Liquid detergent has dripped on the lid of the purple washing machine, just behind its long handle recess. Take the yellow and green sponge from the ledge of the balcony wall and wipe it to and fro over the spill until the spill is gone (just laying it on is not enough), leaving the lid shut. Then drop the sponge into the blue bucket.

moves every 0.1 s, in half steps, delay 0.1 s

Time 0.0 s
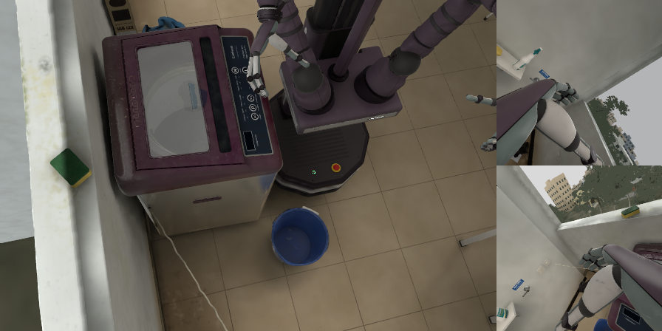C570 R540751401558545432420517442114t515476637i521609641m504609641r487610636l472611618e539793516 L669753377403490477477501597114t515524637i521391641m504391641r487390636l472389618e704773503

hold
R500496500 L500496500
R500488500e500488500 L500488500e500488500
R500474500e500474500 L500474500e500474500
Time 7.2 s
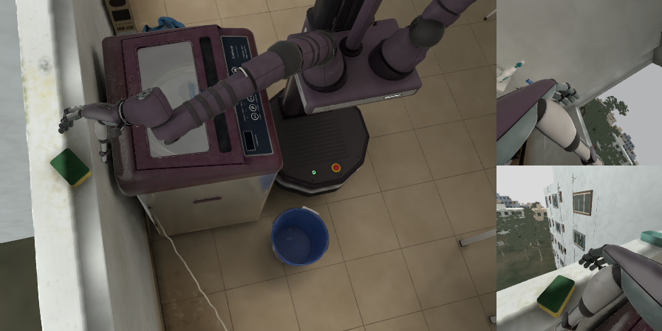C570 R410776361455579458420485558114t515476637i521609641m504609641r487610636l472611618e539748413 L668707376403490477477501597114t515524637i521391641m504391641r487390636l472389618e704726503

R459526467t500504501i500498500m500499500
R443544455t500512504i500493501m500497500l500498501
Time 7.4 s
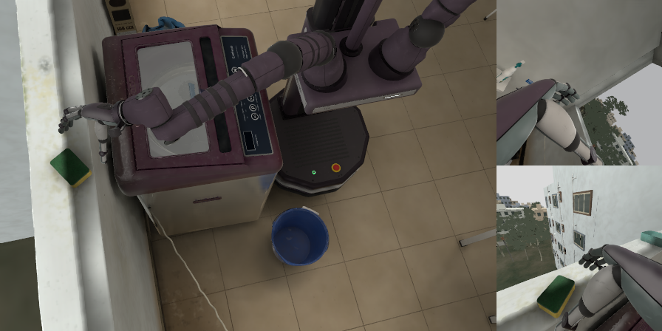C570 R409776360455579458420485558114t515476638i521609641m504609640r487609636l472610619e538748412 L668707376403490477477501597114t515524637i521391641m504391641r487390636l472389618e704726503

R439558455t500501500i500498500
R449562465
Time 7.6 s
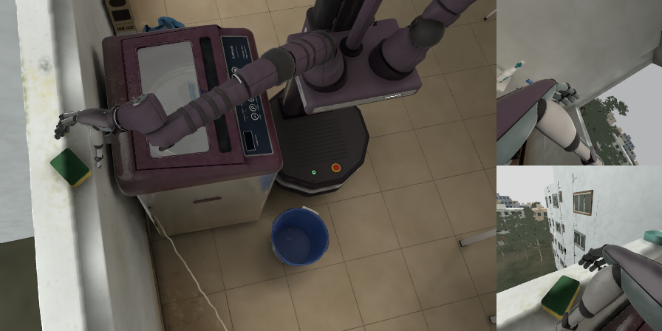C570 R405779356455579459420484557111t515481639i521606641m504607641r488606636l472608619e533755410 L669707376403490477477501597114t515524637i521391641m504391641r487390636l472389618e704726503

R460562475
R474556484
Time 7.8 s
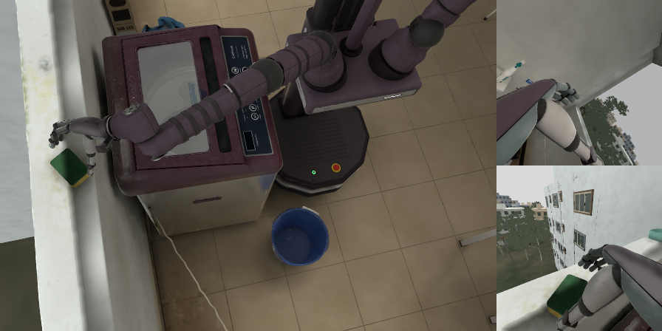C570 R401784353455579459420484557109t515481639i521604641m504606640r488606636l472608620e527763408 L668707376403490477477501597114t515524637i521391641m504391641r487390636l472389618e704726503

R484548490t500499500
R492532494
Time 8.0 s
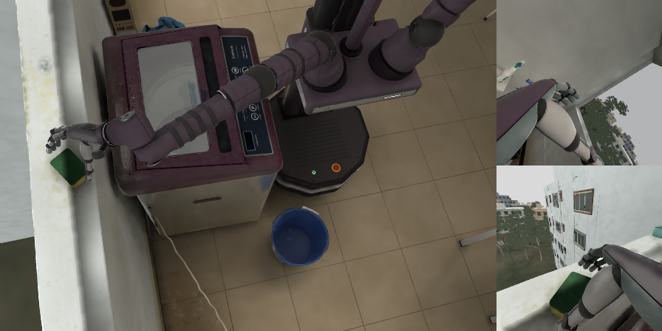C570 R398789351455579459420485558111t515479638i521605641m504606640r488606636l472608620e524769407 L668707376403490477477501597114t515524637i521391641m504391641r487390636l472389618e704726503

hold
R500504502
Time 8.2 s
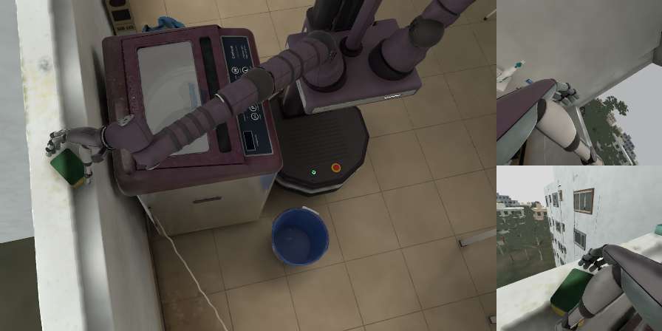C570 R397793350455579458420485558112t515479638i521605641m504606640r488606636l472608620e523771406 L668707376403490477477501597114t515524637i521391641m504391641r487390636l472389618e704726503

hold
hold
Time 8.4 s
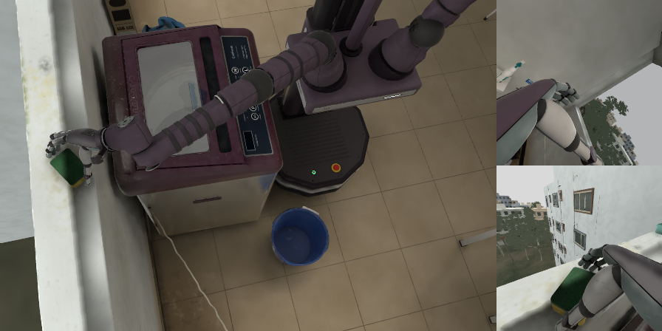C570 R397793350455579458420485558112t515479638i521605641m504606640r488606636l472608620e523771406 L668707376403490477477501597114t515524637i521391641m504391641r487390636l472389618e704726503

hold
Rt500507501i500494500m500494500r500494500l500494501
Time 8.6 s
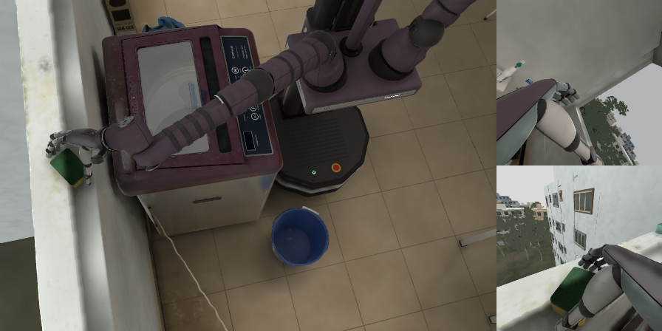C570 R397794350455579458420485558112t515479638i521605641m504606640r488606636l472608620e523771406 L668707376403490477477501597114t515524637i521391641m504391641r487390636l472389618e704726503

Rt500514501i500488500m500488500r500488500l500486501
Ri500488500m500488500r500488500
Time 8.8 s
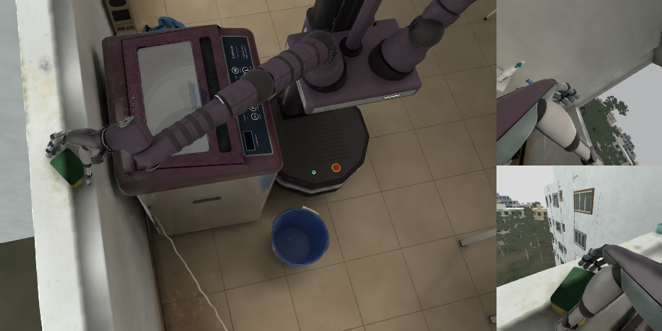C570 R397794350455579458420485558109t515480639i521604641m504605640r488605636l472606620e523771406 L668707376403490477477501597114t515524637i521391641m504391641r487390636l472389618e704726503

Rt500505500i500495500m500495500r500495500l500496500
Ri499500500r500495500l500498500
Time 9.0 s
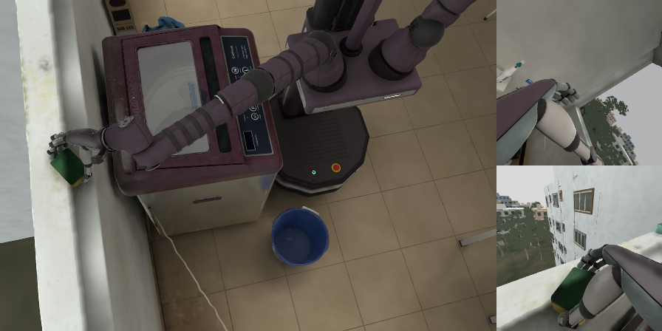C570 R397794350455579458420485558090t515490639i521595641m504596640r488595636l472595621e523771406 L668707376403490477477501597114t515524637i521391641m504391641r487390636l472389618e704726503

Rt500513502i500494500m500496500r500495500l500497500
Rt500525502i500487500m500493500
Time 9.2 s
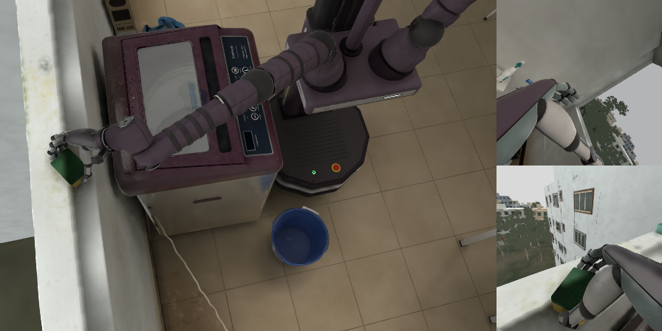C570 R397793350455579458420485558090t515490640i521595641m504595640r488594636l472596621e523771406 L668707376403490477477501597114t515524637i521391641m504391641r487390636l472389618e704726503

Rt500529500i500485499m500492499
R504496504t500520499m500493499r500496500l500498500
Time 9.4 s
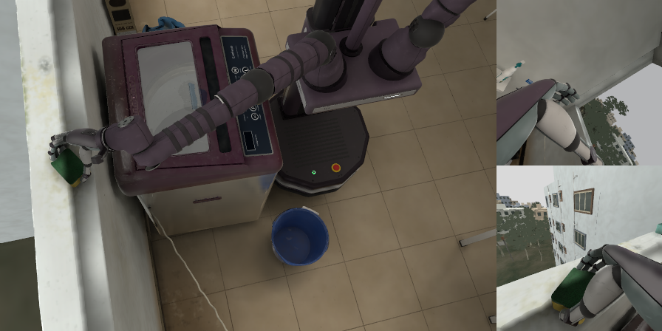C570 R397793350455579458420485558078t516498641i521590641m504593641r488591636l472592621e523771406 L668707376403490477477501597114t515524637i521391641m504391641r487390636l472389618e704726503

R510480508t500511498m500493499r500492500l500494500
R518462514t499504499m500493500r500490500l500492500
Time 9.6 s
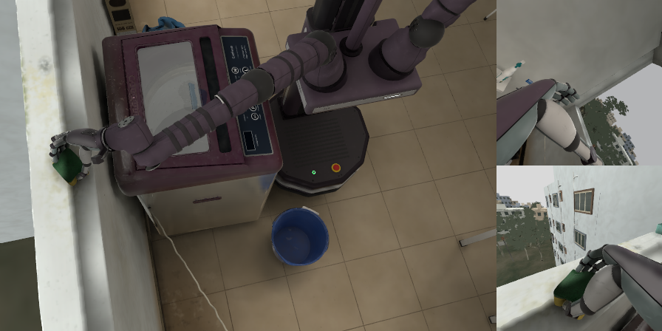C570 R397793350455579458420485557063t516509641i521584640m504590640r487591636l472592621e523771406 L668707376403490477477501597114t515524637i521391641m504391641r487390636l472389618e704726503

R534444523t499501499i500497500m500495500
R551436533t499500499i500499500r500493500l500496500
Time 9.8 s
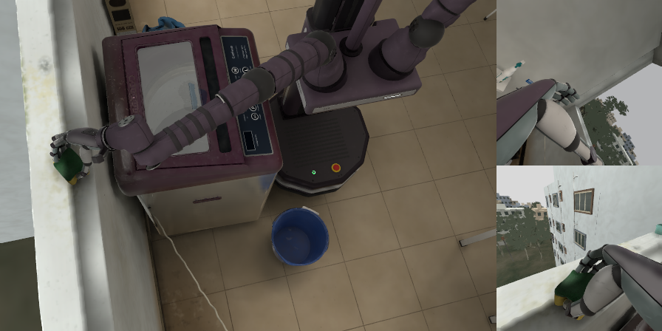C570 R397792351455579458420485558061t517508640i521582640m504587640r487587636l472586621e524769406 L668707376403490477477501597114t515524637i521391641m504391641r487390636l472389618e704726503

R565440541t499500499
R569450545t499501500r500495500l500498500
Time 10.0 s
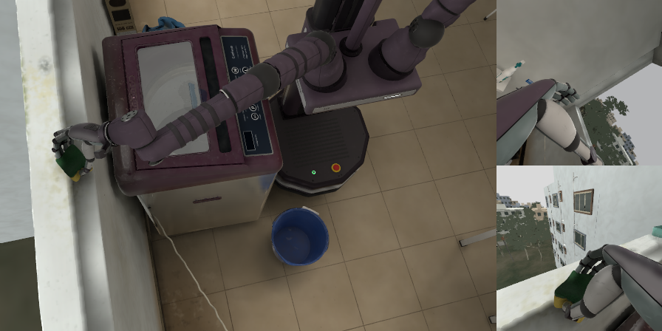C570 R400787352455579458420484557064t516504640i521582640m504585640r487584636l472584621e528763407 L668707376403490477477501597114t515524637i521391641m504391641r487390636l472389618e704726503

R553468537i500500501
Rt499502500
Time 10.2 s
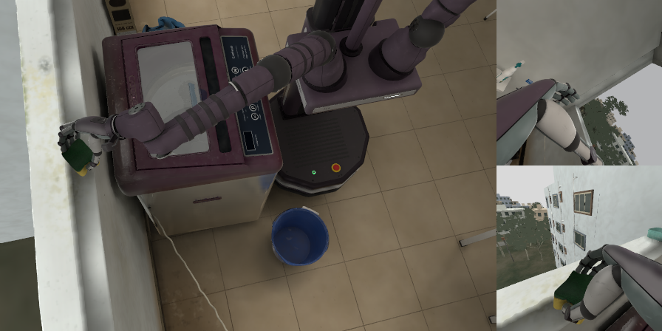C570 R406783355455579458420484557066t516503639i521582640m504585640r487583636l472582621e534755408 L668707376403490477477501597114t515524637i521391641m504391641r487390636l472389618e704726503

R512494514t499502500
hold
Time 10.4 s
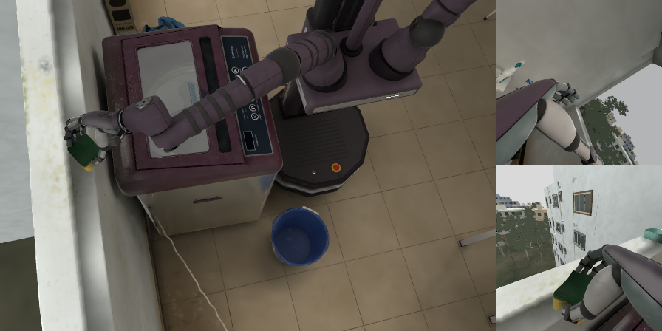C570 R409781358455579458420484558068t516502640i521584641m504585640r487582637l472582621e538751410 L669707376403490477477501597114t515524637i521391641m504391641r487390636l472389618e704726503

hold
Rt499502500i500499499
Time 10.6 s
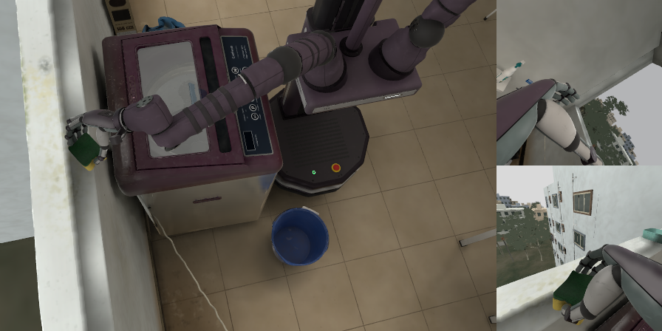C570 R409781358455579458420485558068t516501640i521584641m504585640r487582637l472582621e539750410 L668707376403490477477501597114t515524637i521391641m504391641r487390636l472389618e704726503

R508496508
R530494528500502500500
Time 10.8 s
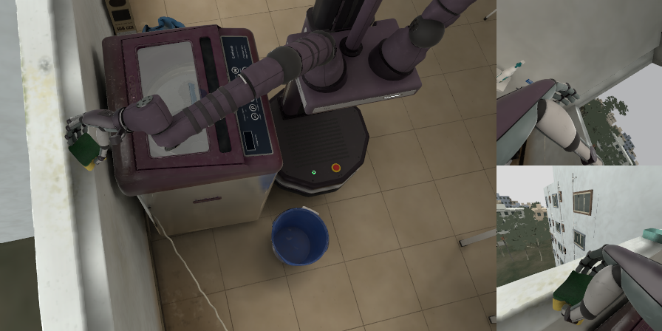C570 R409781358455579458420485558069t516500640i521584641m504585640r487582637l472582621e539750410 L668707376403490477477501597114t515524637i521391641m504391641r487390636l472389618e704726503

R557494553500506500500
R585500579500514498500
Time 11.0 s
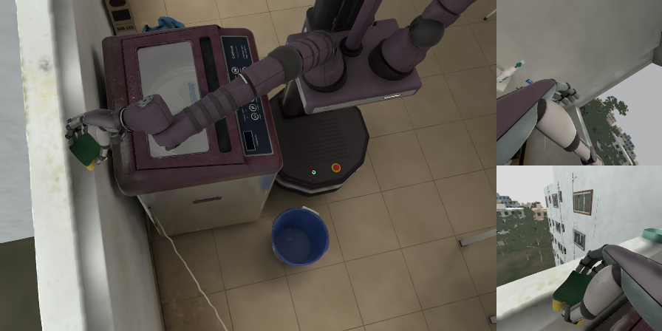C570 R410781359455579458420484558069t516500640i521584640m504585640r487582637l472582621e540749410 L668707376403490477477501597114t515524637i521391641m504391641r487390636l472389618e704726503

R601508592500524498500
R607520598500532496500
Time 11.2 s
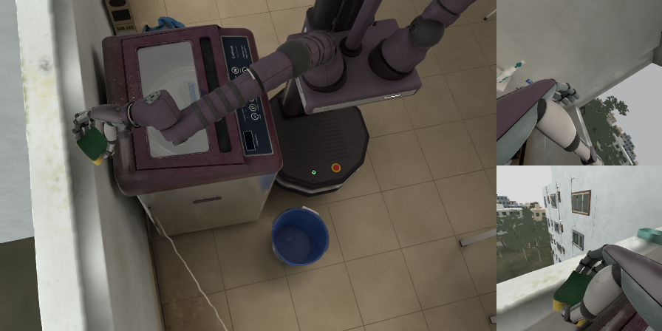C570 R415781364454579459421484559070t516500640i521584640m504585640r487582637l472582621e547743412 L668707376403490477477501597114t515524637i521391641m504391641r487390636l472389618e704726503

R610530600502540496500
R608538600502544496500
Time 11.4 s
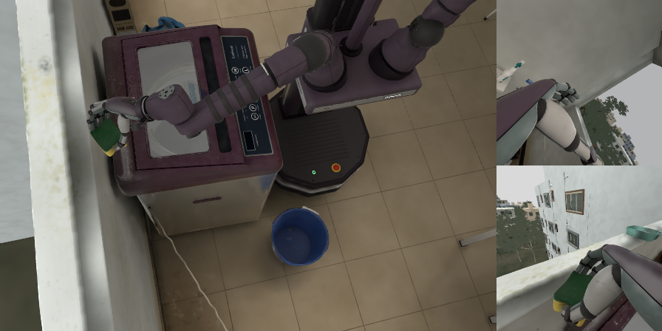C570 R423782371452579463425485565070t516500640i521584640m504585640r487582637l472582621e556739413 L669707376403490477477501597114t515524637i521391641m504391641r487390636l472389618e704726503

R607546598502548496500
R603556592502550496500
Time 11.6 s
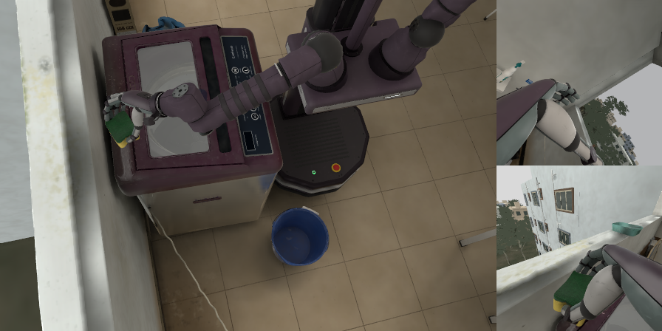C570 R431785379449580468433486573070t516500640i521584640m504585640r487582637l472582621e565738412 L668707376403490477477501597114t515524637i521391641m504391641r487390636l472389618e704726503

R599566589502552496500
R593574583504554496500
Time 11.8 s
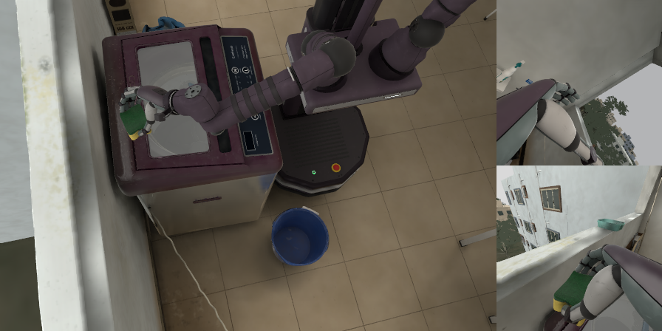C570 R439789386446580475442486580070t516500640i521584640m504585640r487582637l472582621e573739409 L668707376403490477477501597114t515524637i521391641m504391641r487390636l472389618e704726503

R589582579504554496500
R587588575504554494500
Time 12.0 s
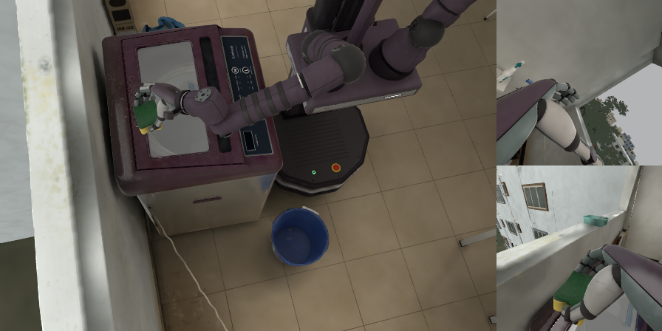C570 R446795393444581483453486587070t516500640i521584640m504585640r487582637l472582621e579741406 L669707376403490477477501597114t515524637i521391641m504391641r487390636l472389618e704726503

R585592575504554494500
R583594577502552494500e527538466
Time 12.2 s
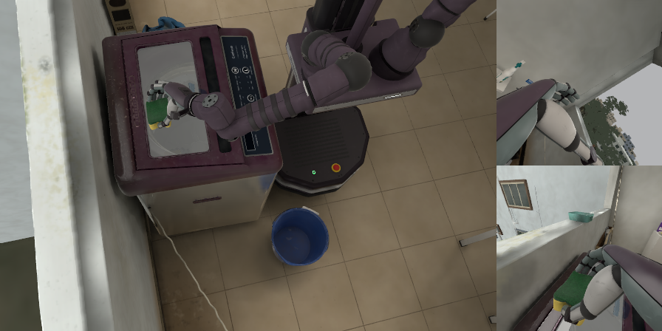C570 R453801399443582491466486593070t516500640i521584640m504585640r487582637l472582621e583745403 L669707376403490477477501597114t515524637i521391641m504391641r487390636l472389618e704726503

R583598577502550496500e522538468
R581600575502548496500
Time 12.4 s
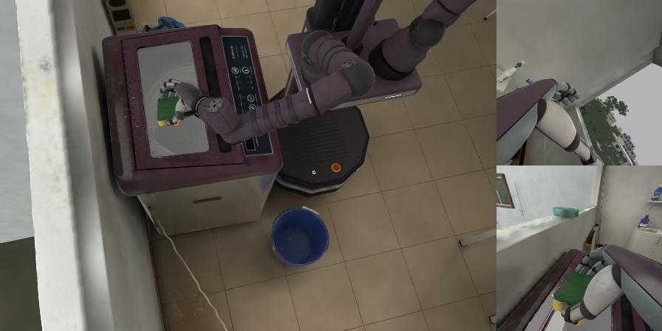C570 R459808405443582500479486597070t516500640i521584640m504585640r487582637l472582621e586748400 L669707376403490477477501597114t515524637i521391641m504391641r487390636l472389618e704726503

R581604573502544496500
R577606569502540496500
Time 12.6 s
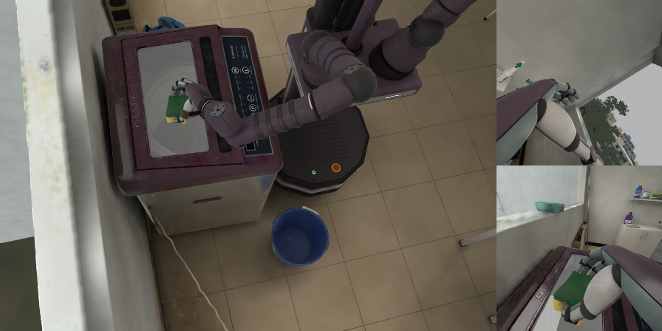C570 R465816411444583507491486599070t516500640i521584640m504585640r487582637l472582621e588751398 L669707376403490477477501597114t515524637i521391641m504391641r487390636l472389618e704726503

R571608567502534496500
R565606561
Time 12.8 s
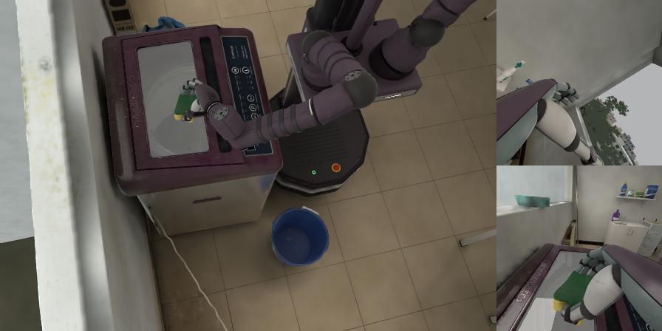C570 R471824417446583513502486599070t516500640i521584640m504585640r487582637l472582621e589754395 L669707376403490477477501597114t515524637i521391641m504391641r487390636l472389618e704726503

R557600555
R547590547e520552472
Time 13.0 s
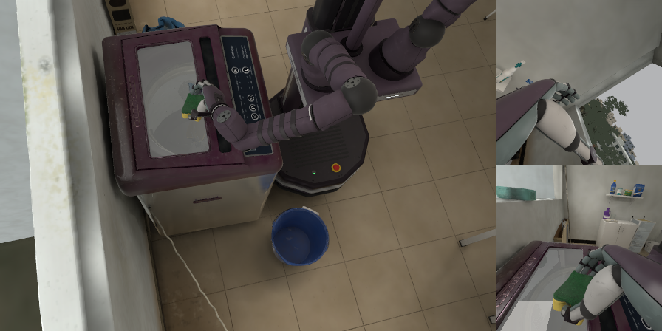C570 R477832422448583518510485598070t516500640i521584640m504585640r487582637l472582621e590757393 L669707376403490477477501597114t515524637i521391641m504391641r487390636l472389618e704726503

R537580537500502498500e516550472
R526566528
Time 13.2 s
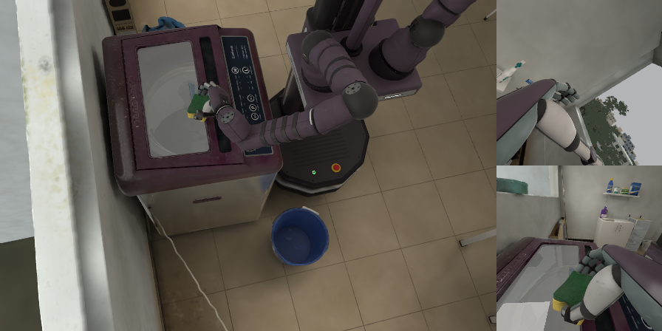C570 R481840426448584519511485598070t516500640i521584640m504585640r487582637l472582621e591761391 L669707376403490477477501597114t515524637i521391641m504391641r487390636l472389618e704726503

R518552520
R512532514
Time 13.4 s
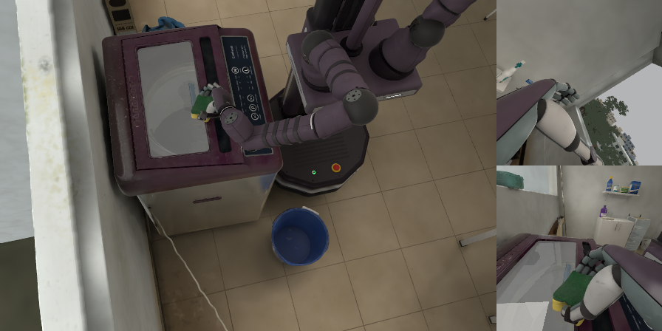C570 R483846428449584519512485598070t516500640i521584640m504585640r487582637l472582621e592765388 L669707376403490477477501597114t515524637i521391641m504391641r487390636l472389618e704726503

R506516508
hold
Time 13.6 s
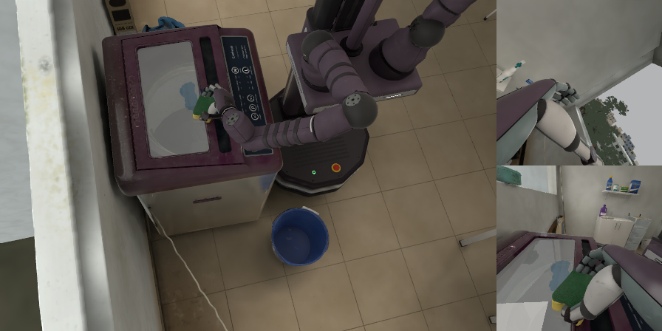C570 R484849429449584519512485598070t516500640i521584640m504585640r487582637l472582621e593767387 L669707376403490477477501597114t515524637i521391641m504391641r487390636l472389618e704726503

hold
hold
